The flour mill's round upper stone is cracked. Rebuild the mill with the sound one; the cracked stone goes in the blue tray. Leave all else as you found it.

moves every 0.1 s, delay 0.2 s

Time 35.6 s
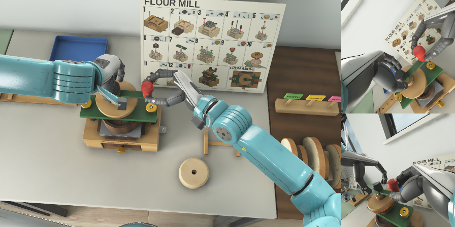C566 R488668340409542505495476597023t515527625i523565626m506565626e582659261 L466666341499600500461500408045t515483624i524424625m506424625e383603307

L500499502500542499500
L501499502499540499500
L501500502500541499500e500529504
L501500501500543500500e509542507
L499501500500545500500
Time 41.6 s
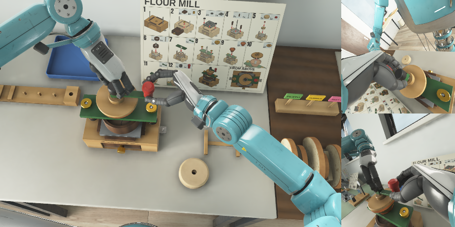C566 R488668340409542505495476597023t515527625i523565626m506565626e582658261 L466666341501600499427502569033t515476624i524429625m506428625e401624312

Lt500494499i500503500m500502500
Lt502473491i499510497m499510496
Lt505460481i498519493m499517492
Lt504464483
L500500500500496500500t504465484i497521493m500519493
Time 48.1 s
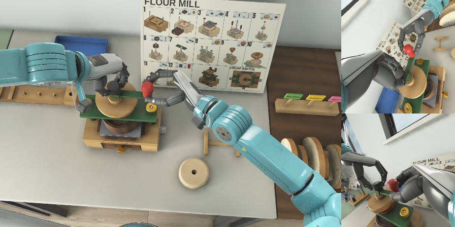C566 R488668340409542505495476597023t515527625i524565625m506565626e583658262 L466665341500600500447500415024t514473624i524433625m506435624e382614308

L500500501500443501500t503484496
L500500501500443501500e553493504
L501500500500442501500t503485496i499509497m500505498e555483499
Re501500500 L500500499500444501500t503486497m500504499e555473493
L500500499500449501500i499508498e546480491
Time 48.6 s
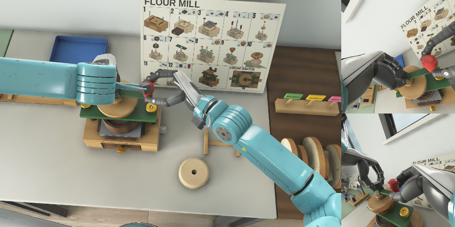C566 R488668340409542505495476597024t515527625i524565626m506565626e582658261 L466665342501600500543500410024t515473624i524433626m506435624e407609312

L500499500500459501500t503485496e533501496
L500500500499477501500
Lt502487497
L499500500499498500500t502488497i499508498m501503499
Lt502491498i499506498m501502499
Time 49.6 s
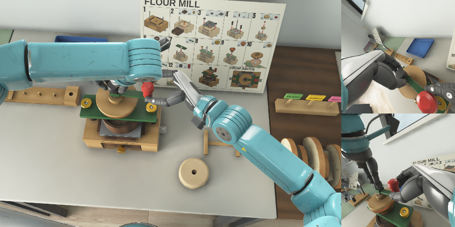C566 R488668340409542505495476597024t515527625i524565626m506565626e583659262 L466665341500600500591500458025t515474625i524433626m506434625e421607310

Lt501494499
L500499500
Lt501491498i499506498
Lt501491498
Lt501492498i499505499
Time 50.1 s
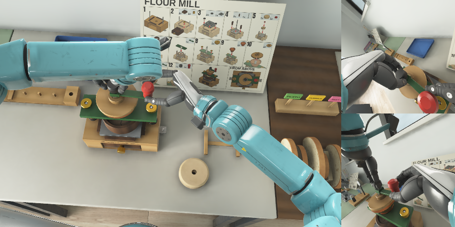C566 R488668340409542505495476597024t515527625i524565626m506565626e583659262 L466664341500600500591500458026t515474624i524433626m506434625e421607310

L500499500t502490498i499506499m500502499
L500495500m500503499
L500491500
L500489500t501490498i499507498
L500490500
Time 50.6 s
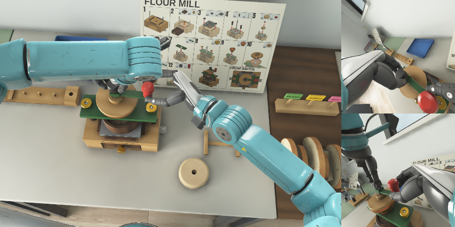C566 R488668340409542505495476597024t515527625i524565626m506565626e583659262 L466663341500600500591500458025t515473624i524433626m506434625e421606310

L500494500
hold
hold
L494498501500503500500e492493500
L487495501500505500500e483484499
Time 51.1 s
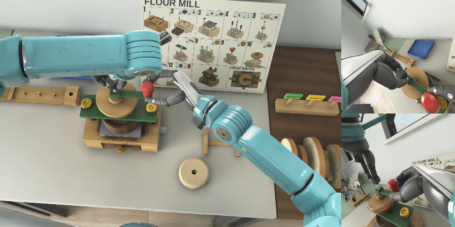C566 R488668340409542505495476597024t515527625i524565626m506565626e583659262 L466660341500600500591500458025t515473624i524433626m506434625e421604310

L476492501500509500500e471476498
L467492501500513499500e460477498
L457496503500519499500t501489497e445483497
L452505503500523499500t501488497i499508498m500504498e436493495
L457522502500525499500t501486496e440506495
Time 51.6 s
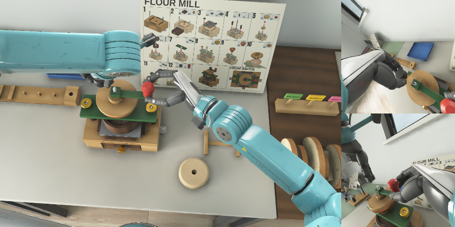C566 R488668340409542505495476597024t515527625i524565626m506565626e583658262 L455657342501600500583500444025t515473624i524433626m506434625e403595308

L466537502499524499500i499509498m500505498
L475547501499522499500
L480551501500521499500
L481552501500521499500
L481552502500520499500
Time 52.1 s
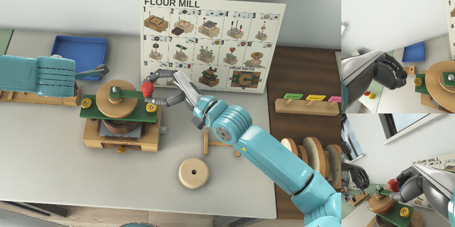C566 R488668340409542505495476597024t515527625i524565626m506565626e583658262 L436673343503600499552498414024t515473624i524433626m506435624e378604306

L481552502500520499500
L482552502500520499500
L482552501501520499500
L482551502501520498500
L484549502500517499500
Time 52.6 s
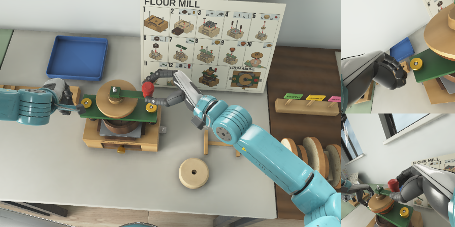C566 R488668340409542505495476597024t515527625i524565626m506565626e583658262 L427700343503600498517497401024t515472624i524433626m506435624e365619301

L488544502500512499500
L494536501501506499500
L498529501
L500521501t502489497m501503499
L500514501500500500500t501493499i499506499m500502500
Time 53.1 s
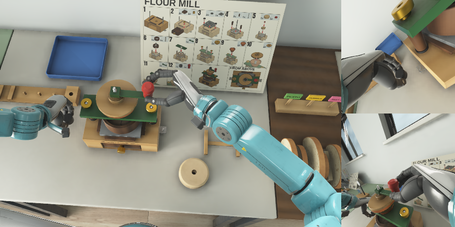C566 R488668340409542505495476597024t515527625i524565626m506565626e583658262 L421723343504600497494497400024t515472624i524433626m506435624e363632298

Lt500498500i500502500m500501500
Lt500500499i500499500m499500500
Lt500500499i500497500m500498500
Lt500500499i500496500m500497500
Lt500501500i500496500m500497500
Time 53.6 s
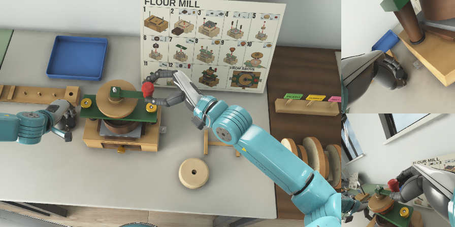C566 R488668340409542505495476597024t515527625i524565626m506565626e583658262 L421728344505600498494498400026t514475624i524433626m506434625e363634298

Lt501505500i500492500m500493500
Lt501510500i500486500m500487500
Li500486500m501486501
Lt500505501i500489500m501487501
Li500494500m501491501
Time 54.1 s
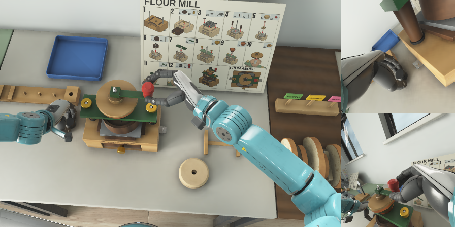C566 R488668340409542505495476597024t515527625i524565626m506565626e583658262 L421728344505600498494498400042t515482624i524424625m506425624e363634298

Li500501500
Li500505500
hold
Lm500497501
Lm500498501
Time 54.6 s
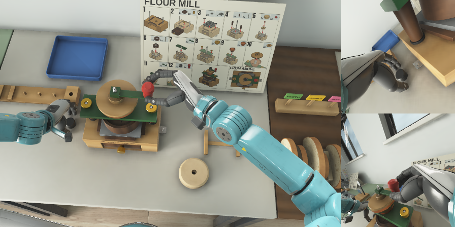C566 R488668340409542505495476597024t515527625i524565626m506565626e583658262 L421728344504600498494498400051t515485625i524419625m507418624e363634298

Lm500499502
hold
L500498499m500500502
L500492499
L501482500t500498500i500503500m500505500
L503470500t501496499i500502500m500503499
